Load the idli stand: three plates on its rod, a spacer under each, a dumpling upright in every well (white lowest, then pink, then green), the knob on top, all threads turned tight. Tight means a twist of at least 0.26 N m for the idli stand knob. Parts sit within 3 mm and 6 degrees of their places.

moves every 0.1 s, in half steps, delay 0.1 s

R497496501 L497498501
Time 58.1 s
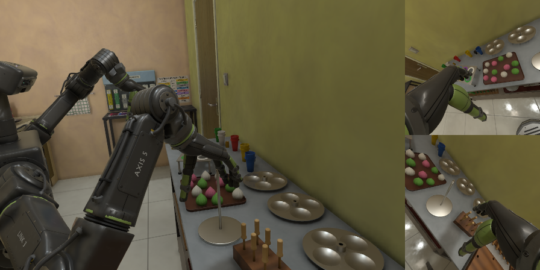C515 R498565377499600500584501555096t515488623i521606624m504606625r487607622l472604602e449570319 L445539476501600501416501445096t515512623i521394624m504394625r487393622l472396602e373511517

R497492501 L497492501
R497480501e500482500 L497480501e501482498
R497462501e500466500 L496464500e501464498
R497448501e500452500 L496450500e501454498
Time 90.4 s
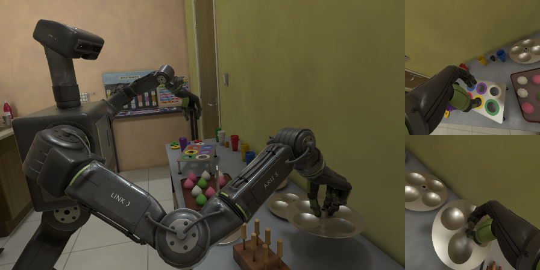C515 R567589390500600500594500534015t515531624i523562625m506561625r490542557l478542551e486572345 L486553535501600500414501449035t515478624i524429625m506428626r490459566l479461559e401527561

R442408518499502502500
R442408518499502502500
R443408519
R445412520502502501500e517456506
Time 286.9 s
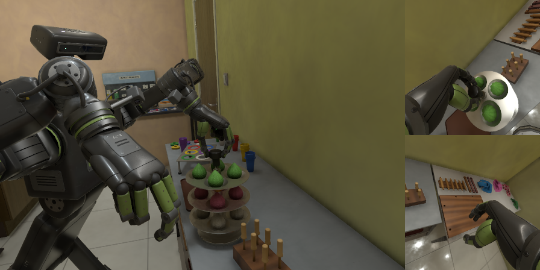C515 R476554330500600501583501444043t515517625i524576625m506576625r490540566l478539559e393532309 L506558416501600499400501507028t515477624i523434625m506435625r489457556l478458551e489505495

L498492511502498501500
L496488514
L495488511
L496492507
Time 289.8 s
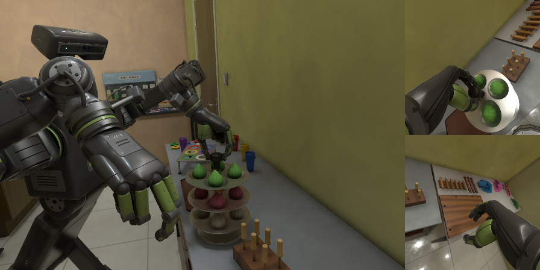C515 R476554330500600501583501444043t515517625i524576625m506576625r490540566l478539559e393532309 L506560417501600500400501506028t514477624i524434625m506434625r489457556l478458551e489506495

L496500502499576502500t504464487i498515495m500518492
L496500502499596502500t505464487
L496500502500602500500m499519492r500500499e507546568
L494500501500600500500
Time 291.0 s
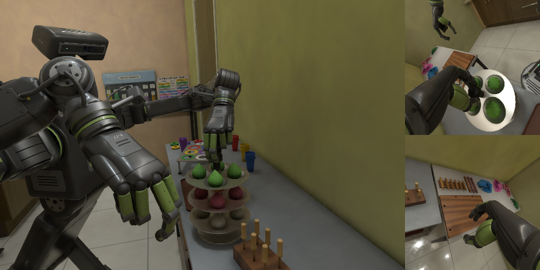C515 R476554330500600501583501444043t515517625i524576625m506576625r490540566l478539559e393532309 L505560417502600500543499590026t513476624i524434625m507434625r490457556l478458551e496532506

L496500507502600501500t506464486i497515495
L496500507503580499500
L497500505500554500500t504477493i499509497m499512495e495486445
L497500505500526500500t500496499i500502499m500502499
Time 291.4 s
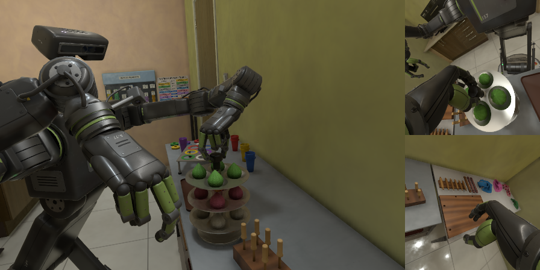C515 R476554330500600501583501444043t515517625i524576625m506576625r490540566l478539559e393532309 L505560417502600499592499540026t514476624i524434625m507434625r490457556l478458551e497533488

L496500507503508499500t499502500i500498500m500498500
Lt499503500i500496500m500496500
Lt500506500i500492501m500492500r500501501l500501501
Lt501504500i500494501m500492500r501503503l501502504
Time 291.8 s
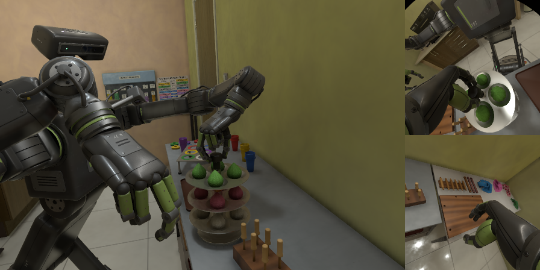C515 R476554330500600501583501444043t515517625i524576625m506576625r490540566l478539559e393532309 L505560417501600499596499529032t513479624i524432625m507432625r490457556l478458551e496531485

Lt501502500i500497500m500496500r500502506l500501503
L499498502t501499500r500501504l501502505
Lt501498500r500500503l500500503
Li500499500r500500502l500500503
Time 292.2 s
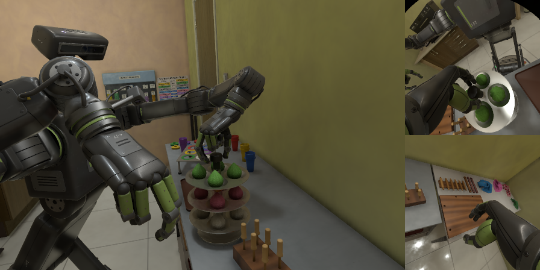C515 R476554330500600501583501444043t515517625i524576625m506576625r490540566l478539559e393532309 L505561417502600500596499529041t514482624i524427625m507425625r490460561l478460555e496531484

Lr500500502l500500502
Lr500500502
Lr500500502l501500501
L498498503498492499500r500500502l501500501
L498498503498470499500r500500502
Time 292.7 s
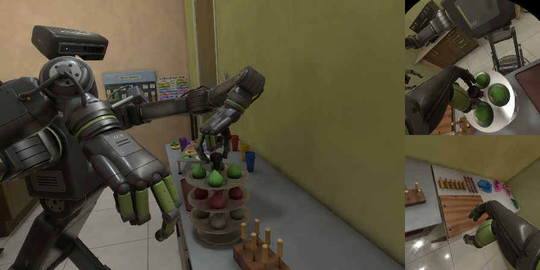C515 R476554330500600501583501444043t515517625i524576625m506576625r490540566l478539559e393532309 L505561417502600500596499529040t515481624i524426625m507425625r490460564l478460558e496531484

L498498503500444500500l500501501
L500498504500418500500e502498579
L500498504500400500500
L498498503498392499500
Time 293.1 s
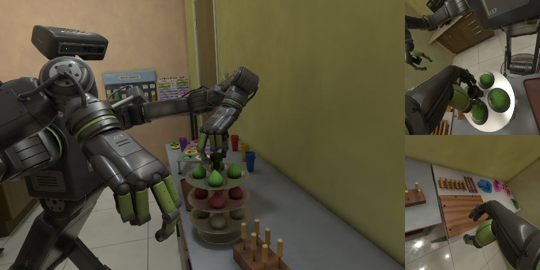C515 R476554330500600501583501444043t515517625i524576625m506576625r490540566l478539559e393532309 L505561417502600501577498563040t515481624i524426625m507425625r490460566l478461560e497532496

L497498501498392499500e484472582
L497496501497398501500e478450564
L497496501497404501500
L499498502499406502500
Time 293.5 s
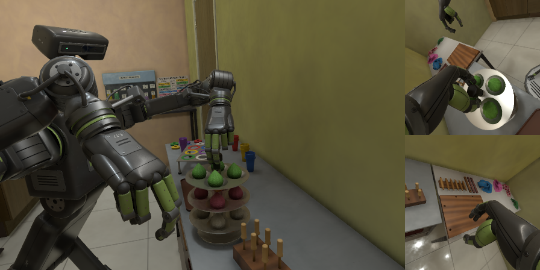C515 R476554331500600501583501444043t515517625i524576625m506576625r490540566l478539559e393532309 L505560417502600501510498599040t515481624i524426625m507425625r490460566l478461560e494525513

L499498502499406502500e480436502
L499498502500406500500
L499496502500406500500
L499498502498402499500
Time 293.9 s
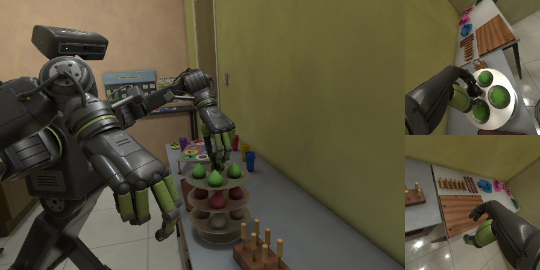C515 R476554330500600501583501444043t515517625i524576625m506576625r490540566l478539559e393532309 L505560417501600502445499583040t515481624i524426625m507425625r490460566l478461560e489512514

L499498502498396499500e487446423
L499498502500392500500
L500496500500390500500
L499498502500388500500e482474394
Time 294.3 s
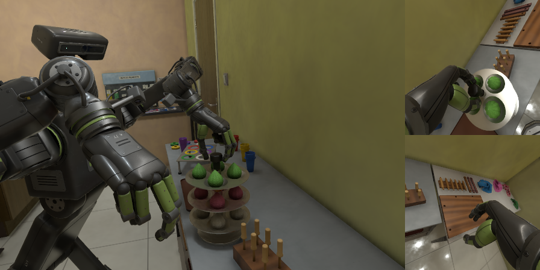C515 R476554330500600501583501444043t515517625i524576625m506576625r490540566l478539559e393532309 L505560417501600501403500523040t515481624i524426625m507425625r490460566l478461560e487501499

L499498502502388501500e473476396
L498498503501398503500t500495500i500505500m500505500
L496498502500420500500e484502431
L498500503500446500500t500495500m500505500
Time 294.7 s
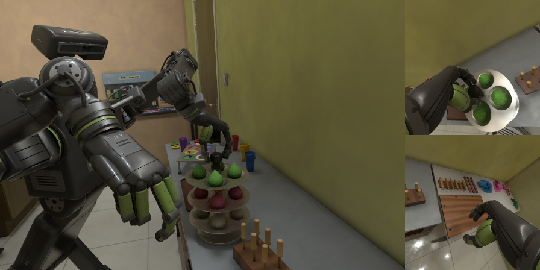C515 R476554330500600501583501444043t515517625i524576625m506576625r490540566l478539559e393532309 L506560417500600500416500446038t515480624i524427625m507427625r490460566l478461560e483497479

L498498503500474500500t500496500i500504500m500505500
Lt501501500i500505500m500506500
Lt501496499i499501500m500502499
Lt502482495i498506498m499507496r500499498l501500498
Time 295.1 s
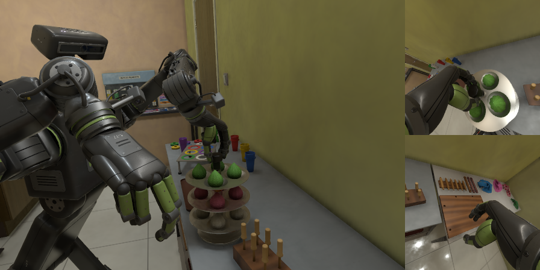C515 R476554330500600501583501444043t515517625i524576625m506576625r490540566l478539559e393532309 L506560417500600500432500427030t514477625i524432625m507432626r490460566l478461560e482498473

L497498501500508500500t503469490i498512496m499513494r500500497
L499498502500528500500t504464487i498516495m499516494r500500497l501499497
L498498503500556500500t503466487i498517495m500516494r500500497
L500498504500584500500r500500497l501500497e509492565
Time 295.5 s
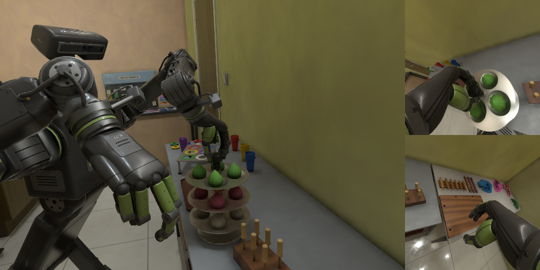C515 R476554330500600501583501444043t515517625i524576625m506576625r490540566l478539559e393532309 L505560417500600500425500434027t515474624i524432625m506432625r490460563l479461557e482498475

L501498503499602502500m499517493r500500497l500500498
L499498502497608501500m499517493r500500497l500500498
L499498502498608499500r500499497l500500498e518524599
L498498503500610500500
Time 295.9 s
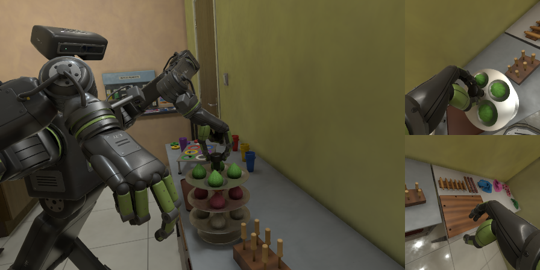C515 R476554330500600501583501444043t515517625i524576625m506576625r490540566l478539559e393532309 L505560417500600501400500498026t515474624i524432625m505433625r490460560l479460554e485498492

L498498503500608500500r500499498l500499498
L498498503500602500500e514552572
L498498503500596500500
L497498501499592502500i498518494r499499499l500499499
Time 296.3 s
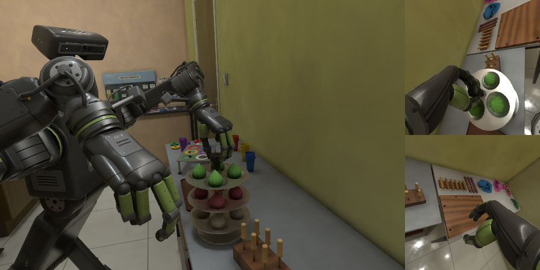C515 R476554330500600501583501444043t515517625i524576625m506576625r490540566l478539559e393532309 L506560417501600502428500569026t515474624i524432625m506432625r490459557l479460552e488508511

L497498501499590502500
L498498503498590499500
L498498503498592499500
L496498502500596500500
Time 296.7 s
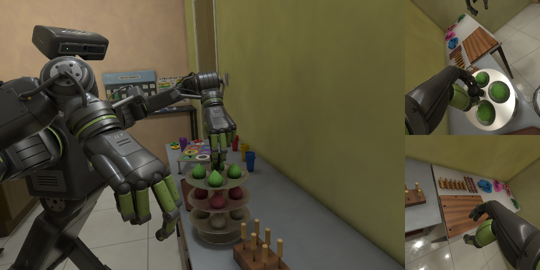C515 R476554331500600501583501444043t515517625i524576625m506576625r490540566l478539559e393532309 L506560417502600501487499599026t514474624i524432625m506432625r490458556l478459551e492520515

L496498502500604500500
L498498503500608500500e517530416
L498498503500610500500
L496498502499604497500e504502396
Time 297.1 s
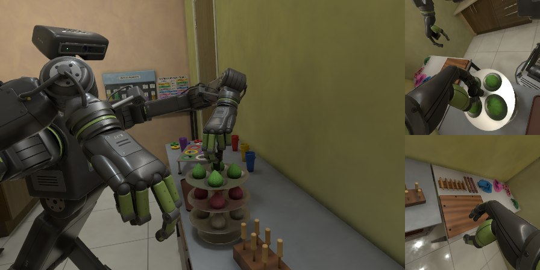C515 R476554330500600501583501444043t515517625i524576625m506576625r490540566l478539559e392532309 L506561417502600500558499582026t514474624i524432625m506432625r490458556l478459551e496530503

L496498502498584499500
L496498502500558500500t502477493i498511497m500511496r500499500
L498498503501530498500t500494499i499503499m500503499r500499500
Lt500501500i500498500m500499500r500501500
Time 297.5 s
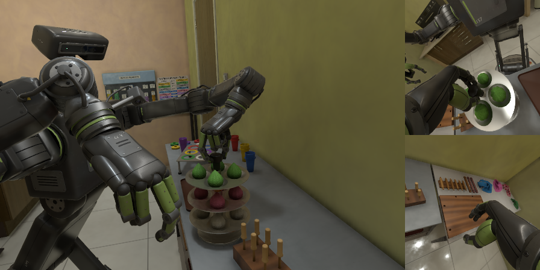C515 R476554330500600501583501444043t515517625i524576625m506576625r490540566l478539559e393532309 L506561417501600499594500533027t514474624i524432625m506433625r490458556l478459551e496531485

Lt500503500i500496500m500496500r500501500
L498498503t500507499i500493500m500493500r500501501l500500501
Lt501506500m500493500r500501504l500500503
Lt501503500i500498500m500497500l500501503
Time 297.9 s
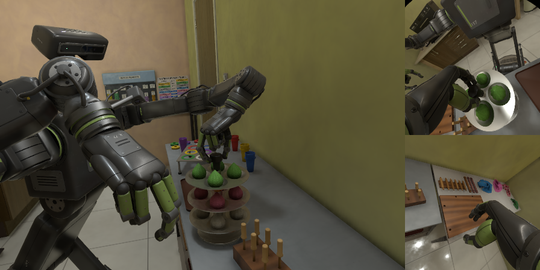C515 R476554330500600501583501444043t515517625i524576625m506576625r490540566l478539559e393532309 L505561417502600499596499529035t514479624i524428625m506428625r490459557l478459551e496530484

Lt501500500r500501507l501502505
L498498503500492500500t500498500i499501500m500501500
L498498503500472500500m500501500r500500504l500500503
L500498504500448500500r500500502l500500502e504500554
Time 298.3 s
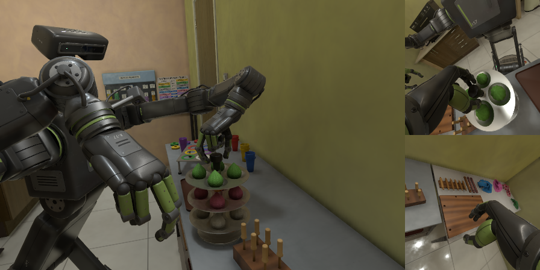C515 R476554330500600501583501444043t515517625i524576625m506576625r490540566l478539559e393532309 L505561417502600500595498531041t515481624i524426625m506425625r490460564l478461557e496531485

L500498504500420500500
L498498503500400500500e496490597
L498498503498392499500l501500501
L496498502498392499500
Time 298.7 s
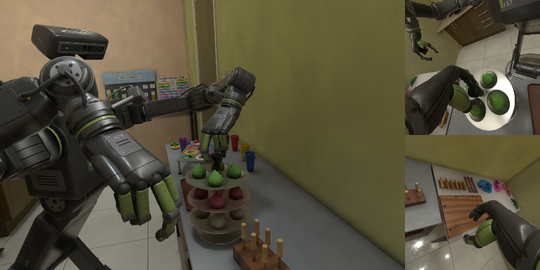C515 R476554330500600501583501444043t515517625i524576625m506576625r490540566l478539559e393532309 L506561417502600501565498576039t515480624i523426625m506426625r490460566l478461559e497530500

L496496502497400501500e479456563
L497498501497406501500e475436543
L499498502498410499500
L496498502500412500500
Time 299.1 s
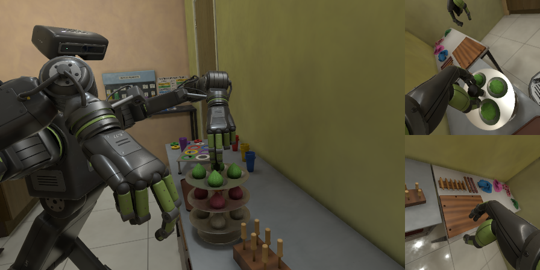C515 R476554330500600501583501444043t515517625i524576625m506576625r490540566l478539559e392532309 L506561417502600501495499600039t515480624i523426625m506426625r490460566l479461559e492520514

L498498503499410502500
L499496502499410502500
L499496502500408500500e483440449
L499498502500400500500
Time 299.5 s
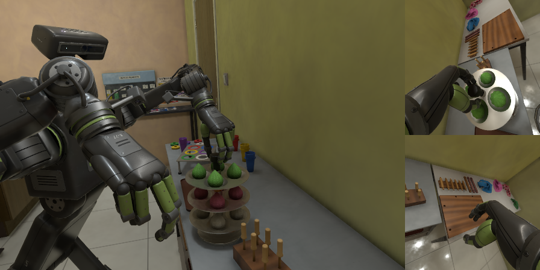C515 R476554330500600501583501444043t515517625i524576625m506576625r490540566l478539559e393532309 L505560417501600501436499576039t515480624i523426625m506426625r490460566l479461559e488508512

L497498501500394500500
L499498502500390500500e480456400
L499498502500390500500
L499498502500390500500
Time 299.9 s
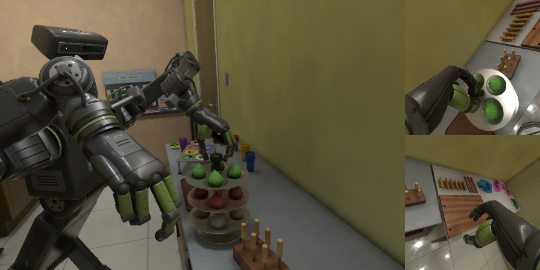C515 R476554330500600501583501444043t515517625i524576625m506576625r490540566l478539559e393532309 L505560417500600501401500511039t515480624i523426625m506426625r490460566l479461559e484497495

L498500503502392501500t500496500i500504500m500505500e476492400
L496498502502410501500
L496496502500434500500t500496500i500504500m500505500
L498498503500464500500t500496500i500504500m500505500
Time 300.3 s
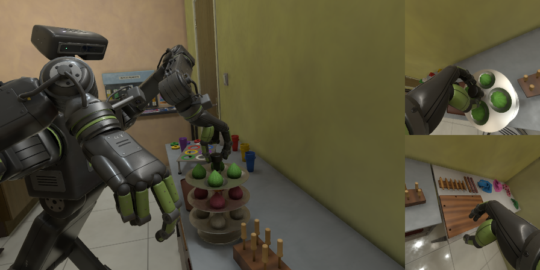C515 R476554330500600501583501444043t515517625i524576625m506576625r490540566l478539559e393532309 L506560417500600500420500439034t515478624i523429625m506430625r490460566l479461559e480494476

Lt500499500i500504500m500505500
L498500503500498500500t501501500i500501500m500500499
Lt502488497i500504499m500505498r500500499l500500499
Lt503474492i499510497m500511495r500500497l500500497
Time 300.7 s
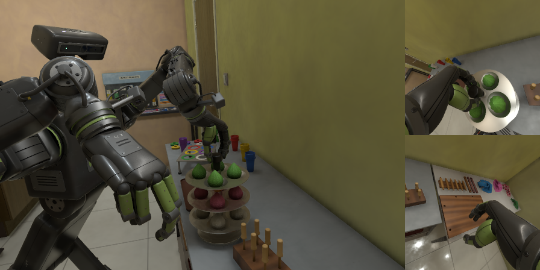C515 R476554331500600501583501444043t515517625i524576625m506576625r490540566l478539559e393532309 L506560417500600500431500427031t514478624i524432625m506432626r490460566l479461559e479495473

Lt504464486i498515495m499517493
Lt504466487i498515495r500500497l501500497
L498498503500510500500i498516495r500500497
L498498503500532500500l501499498
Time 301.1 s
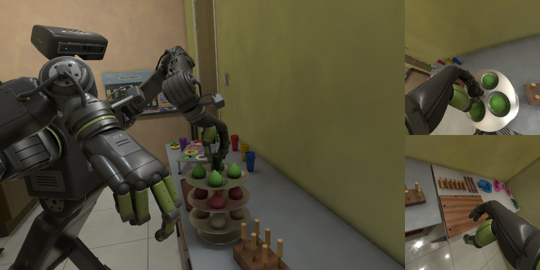C515 R476554330500600501583501444043t515517625i524576625m506576625r490540566l478539559e393532309 L505561417500600500431500427027t515474624i524433625m505433625r490460563l479460556e479495472

L498498503499558502500r500500497l500500498
L498498503499586502500
L498500503498604499500r500499497l500500498
L498500503498608499500e519514594
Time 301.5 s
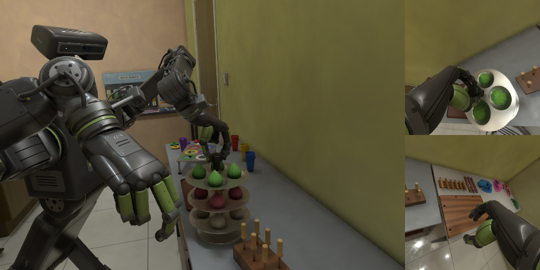C515 R476554330500600501583501444043t515517625i524576625m506576625r490540566l478539559e393532309 L505560417499600501408500461026t515474624i524432625m505433625r490460559l479460554e481495482

L499498502500608500500
L497500501500610500500t503467488r500499499l500499499e520540595
L496500502499608502500
L496500502499600502500
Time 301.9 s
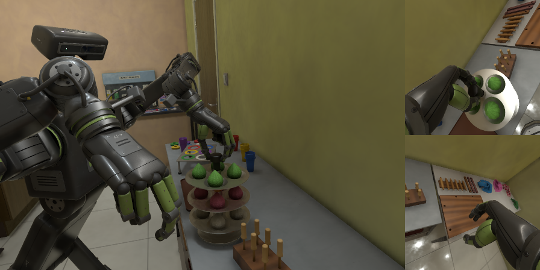C515 R476554331500600501583501444043t515517625i524576625m506576625r490540566l478539559e393532309 L505560417501600501408500540026t515474624i524433625m505433625r490459557l479460552e486500503

L497500501500596500500i497517495r499499499l500499499e515554552
L496498502500592500500
L496498502500588500500
L497500501500590500500
